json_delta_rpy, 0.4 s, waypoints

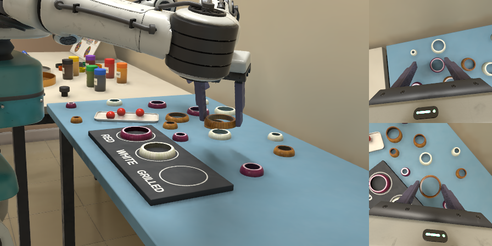R 493 -232 90, 32 21 -92, 54 -84 0, 75. L 675 98 94, 44 -8 -89, -19 -98 0, 93. Camera -146 -954 361, 57 77 -29, 81 -58 5

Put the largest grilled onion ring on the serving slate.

{"right": {"position": {"x": -120.3, "y": -66.2, "z": -22.0}, "rotation": {"roll": -0.1, "pitch": 0.3, "yaw": 5.0}}, "left": {"position": {"x": -0.5, "y": -0.3, "z": -0.1}, "rotation": {"roll": 0.1, "pitch": -0.2, "yaw": 0.0}}}
